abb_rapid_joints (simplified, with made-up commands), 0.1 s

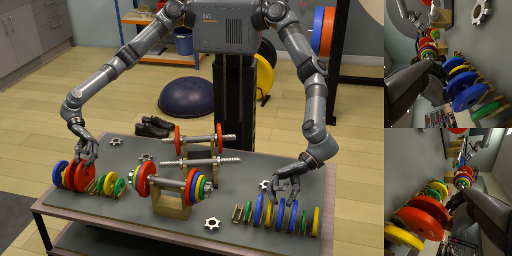R joints 36 44 -15 51 103 -56 -135, 721 -395 882, 77 0 -63, 1 100 2, 22, tips 15 28 123, 25 67 124, 6 67 125, -13 40 67. L joints 39 40 -22 51 102 -50 -133, 738 331 860, 77 -2 -64, 2 100 0, 23, tips 16 -28 123, 25 -67 124, 6 -67 124, -13 -41 66. Torso joints 707. Base. Camera 1695 380 1727, -80 -28 -53, -29 95 -6
T_ROB_R: MoveAbsJ [35.7,44.3,-14.9,50.9,103.4,-55.8,-134.6], v10, fine, tool0;
T_ROB_R: g_MoveTo 22.0;
T_ROB_R: Set_thumb [15.2,28.2,123.0];
T_ROB_R: Set_index [25.3,66.8,124.4];
T_ROB_R: Set_middle [5.6,66.6,124.6];
T_ROB_R: Set_ring [-13.1,40.2,66.7];
T_ROB_L: MoveAbsJ [38.5,39.8,-21.6,50.6,101.8,-50.4,-132.6], v10, fine, tool0;
T_ROB_L: g_MoveTo 22.8;
T_ROB_L: Set_thumb [15.7,-27.8,123.0];
T_ROB_L: Set_index [25.3,-67.0,124.3];
T_ROB_L: Set_middle [5.6,-67.4,124.4];
T_ROB_L: Set_ring [-13.1,-40.6,66.2];
Set_torso [707.3];
Set_base [0.0,0.0,0.0];

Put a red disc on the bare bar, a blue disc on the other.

T_ROB_R: MoveAbsJ [36.6,43.6,-14.8,48.6,103.4,-56.3,-135.8], v100, fine, tool0;
T_ROB_R: g_MoveTo 24.9;
T_ROB_R: Set_thumb [17.2,25.2,124.0];
T_ROB_R: Set_index [25.4,67.0,124.4];
T_ROB_R: Set_middle [5.6,66.8,124.6];
T_ROB_R: Set_ring [-13.1,40.1,67.2];
T_ROB_L: MoveAbsJ [39.3,39.2,-21.4,48.8,102.0,-50.7,-133.7], v80, fine, tool0;
T_ROB_L: g_MoveTo 24.4;
T_ROB_L: Set_thumb [17.2,-26.4,123.4];
T_ROB_L: Set_index [25.5,-67.4,124.3];
T_ROB_L: Set_ring [-13.2,-40.6,66.3];
